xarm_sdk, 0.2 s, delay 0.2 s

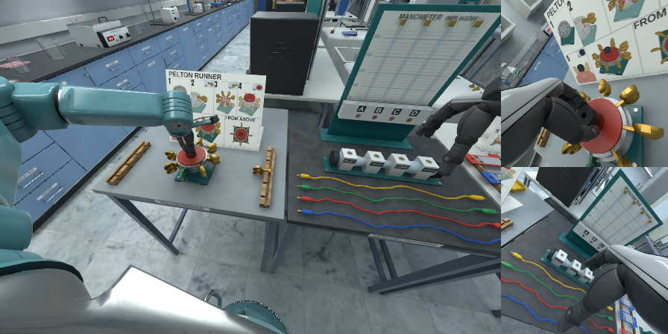R 497 -222 1148, 0 0 -100, 100 0 0, 96, tips 15 -12 123, 21 106 124, 4 106 125. L 493 380 965, -1 -1 -100, -57 -82 1, 27, tips 16 -25 124, 22 -68 125, 4 -66 124. Base. Camera 142 27 1364, 64 23 -74, 34 -94 0
right.set_servo_cartesian([496.5, -221.8, 1147.5, 180.0, 0.1, 89.9])
right.set_gripper_position(850)
right.move_thumb(15.0, -12.0, 123.1)
right.move_index(21.2, 105.6, 124.3)
right.move_middle(4.1, 106.3, 125.3)
left.set_servo_cartesian([492.7, 379.8, 965.4, 179.2, 0.1, -35.0])
left.set_gripper_position(238)
left.move_thumb(16.0, -25.0, 124.0)
left.move_index(21.6, -67.8, 125.4)
left.move_middle(3.6, -66.0, 124.4)
base.move(0.0, 0.0, 0.0)

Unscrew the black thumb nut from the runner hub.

right.set_servo_cartesian([496.6, -222.1, 1147.5, 180.0, 0.0, 89.9])
left.set_servo_cartesian([494.3, 378.2, 967.9, 179.9, 0.2, 21.6])
left.set_gripper_position(107)
left.move_thumb(19.9, -39.0, 120.8)
left.move_index(20.9, -56.2, 122.3)
left.move_middle(3.8, -62.2, 123.2)
